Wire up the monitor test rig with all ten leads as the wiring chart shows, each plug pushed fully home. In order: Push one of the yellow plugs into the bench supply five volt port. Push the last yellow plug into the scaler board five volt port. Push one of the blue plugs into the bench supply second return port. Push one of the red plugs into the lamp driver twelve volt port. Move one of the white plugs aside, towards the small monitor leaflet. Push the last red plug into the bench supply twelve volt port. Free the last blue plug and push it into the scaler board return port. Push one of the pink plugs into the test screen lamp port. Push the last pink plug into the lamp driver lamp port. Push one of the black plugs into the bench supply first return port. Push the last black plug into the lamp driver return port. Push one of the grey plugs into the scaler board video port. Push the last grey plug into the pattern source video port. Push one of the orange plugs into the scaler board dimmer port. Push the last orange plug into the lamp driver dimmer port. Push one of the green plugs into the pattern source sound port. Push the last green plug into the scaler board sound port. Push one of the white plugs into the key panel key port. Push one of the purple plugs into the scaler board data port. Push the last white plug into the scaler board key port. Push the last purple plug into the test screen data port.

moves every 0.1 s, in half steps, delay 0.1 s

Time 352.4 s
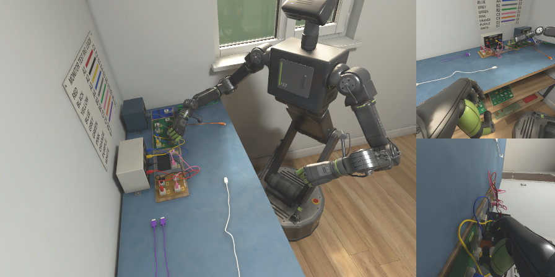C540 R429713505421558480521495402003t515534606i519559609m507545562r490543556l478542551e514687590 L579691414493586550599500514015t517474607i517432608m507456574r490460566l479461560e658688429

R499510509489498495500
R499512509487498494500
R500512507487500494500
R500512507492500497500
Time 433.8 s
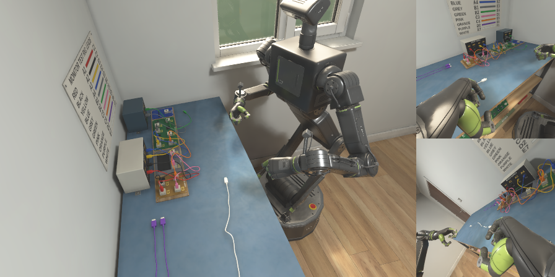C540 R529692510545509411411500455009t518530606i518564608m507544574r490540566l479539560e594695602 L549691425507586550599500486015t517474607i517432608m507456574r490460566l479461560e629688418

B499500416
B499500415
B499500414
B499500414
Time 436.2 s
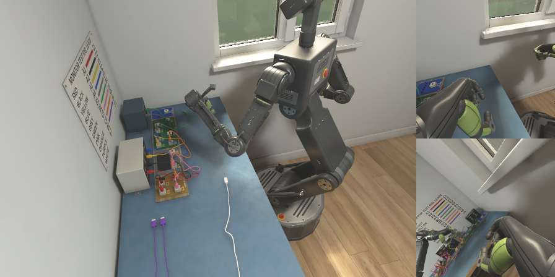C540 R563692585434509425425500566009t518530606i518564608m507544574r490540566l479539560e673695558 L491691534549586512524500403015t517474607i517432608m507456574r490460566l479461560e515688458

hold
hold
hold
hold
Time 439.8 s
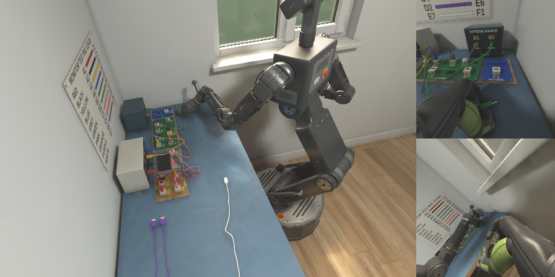C540 R563692585434509426425500567009t518530606i518564608m507544574r490540566l479539560e673695558 L444726582470585544582500557008t518470606i518437608m507456574r490460566l479461560e514693508

hold
hold
L501500498t500495500i501505500
L502498497
Li501505500
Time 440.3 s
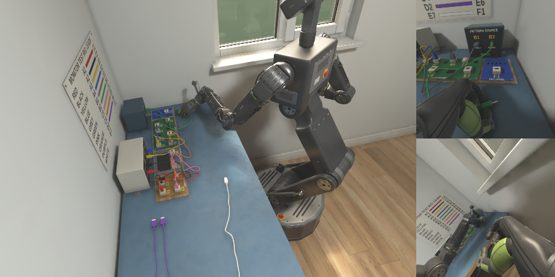C540 R564692585434509426425500567009t518530606i518564608m507544574r490540566l479539560e673695557 L444726582470585544582500557007t518469606i518438608m507456574r490460566l479461560e514693508

Li500505500
Lt500502500i500501500
Lt500497497i501505497m500500499r500500499l500500499
Lt501490495i502511494m500500497r500500497l501500497
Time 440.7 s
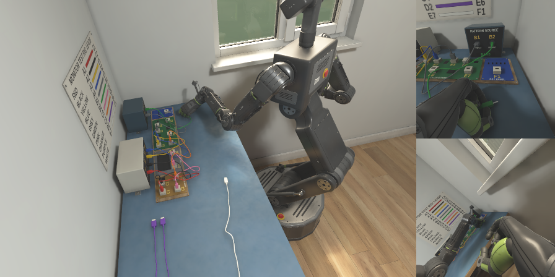C540 R563692585434509426425500567009t518530606i518564608m507544574r490540566l479539560e673695557 L444726582470585544582500557002t518466607i518443608m507456574r490460566l479461560e514693507

Lt501487494i502512493
Lt501492497i502508496m500500497r500500497l501499497
Lt500494498i500506497m500500497r500500497l501500497
Lt500495497m500500497l500500498
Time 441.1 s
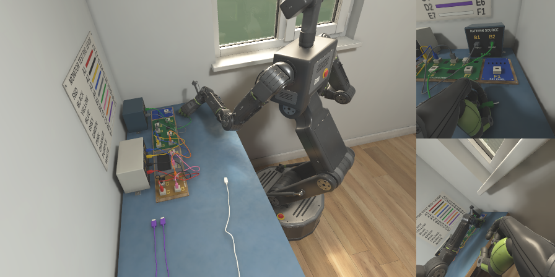C540 R563692585434509426425500567009t518530606i518564608m507544574r490540566l479539560e673695558 L444726582470585544582500557000t518465606i521444608m507456570r490460562l479460556e514693507

Lm500500497r500500497l500500498
Lt501494497m500500497l500500498
Lm500500497r500499497l500499498
hold
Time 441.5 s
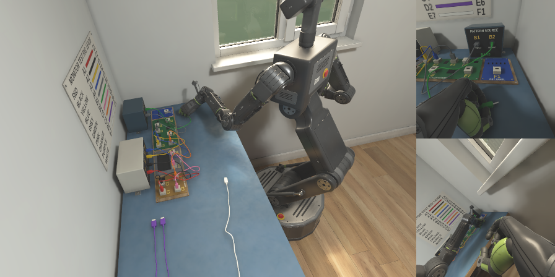C540 R563692585434509426425500567009t518530606i518564608m507544574r490540566l479539560e673695558 L444726582470585544582500557001t517466606i518444608m507456567r490460559l479460554e514693507

Lm500500497r500499498l500499498
L501500498
L501502498
Lm500499499r499499499l500499499
Lt501493496i502508495
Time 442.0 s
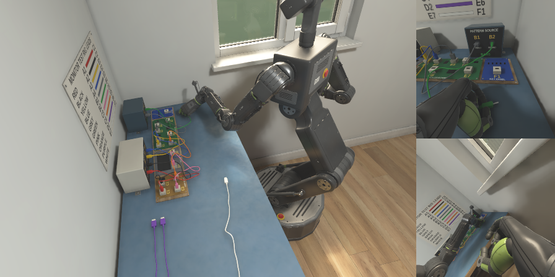C540 R563692585434509426425500567009t518530606i518564608m507544574r490540566l479539560e673695558 L444726582470585544582500557001t518466606i518444608m507456563r490459557l478459551e514693507

Lt501491495i502509494r500498499l500499500
Lt501490495i502510494
L501486498499500502500t501484491i503516490m500500501r500499500
L501462498496504502500t502478487i504520485
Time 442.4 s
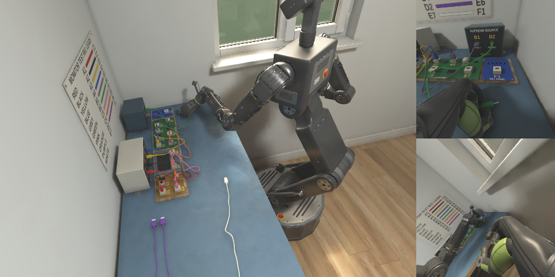C540 R563692585434509426425500567009t518530606i518564608m507544574r490540566l479539560e673695557 L444726582470585544582500557001t518466606i519444608m507455562r490457556l478458551e514693507

L498436496487514505500t502480488i504519486
L498420489471526509500t502483490i504517488m500499499r500499499l500500499
L500424476462536512500t501487494i502513492m500499498r500499498e457476467
L502440462459542513500t501488494r500499499
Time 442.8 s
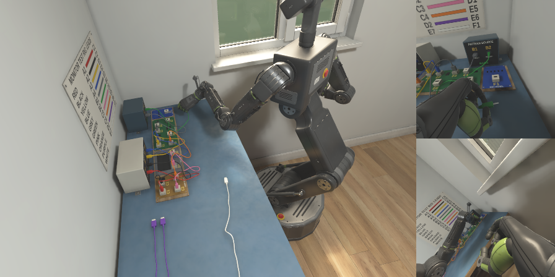C540 R563692585434509426425500567009t518530606i518564608m507544574r490540566l479539560e673695558 L444715581471588537587509548001t517465606i519444608m507455563r490457556l478458551e511691506

L499456453459544510500t502485492i503515490
L498466452459544510500t501486493i501514491
L489472453460544511500t501489495i501512493m500500501
L481476457461546509500t502489494i502512492l501500501
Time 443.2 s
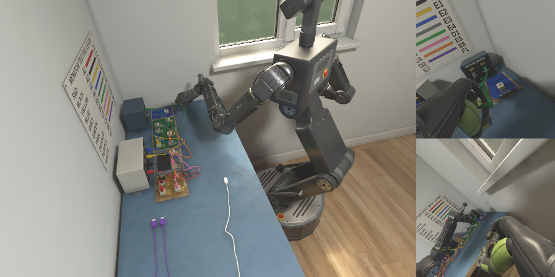C540 R563692585434509426425500566009t518530606i518564608m507544574r490540566l479539560e673695558 L444704570471594516596528507001t516465606i519444609m507454561r490456555l478458550e501685490

L471478462461546509500r500501501
L464482467462546512500e466454444
L460484469464546513500
L458486473465548515500t501488494m500501500
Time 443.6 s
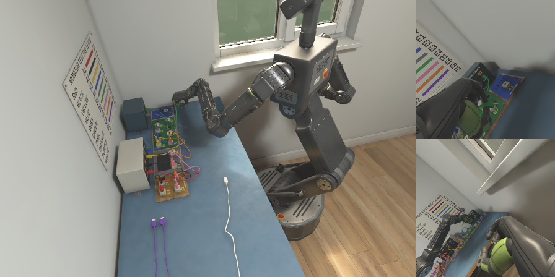C540 R563692585434509426425500567009t518530606i518564608m507544574r490540566l479539560e673695558 L438701562466594501590532471001t517465606i522444608m507454562r490457556l478458551e495678481

L456488476464548516500t502486492i500514491
L455490478466546517500t502483490i500516489
L455490478466544520500t503481489i502518487
L453492476465544522500t504479487i505520484
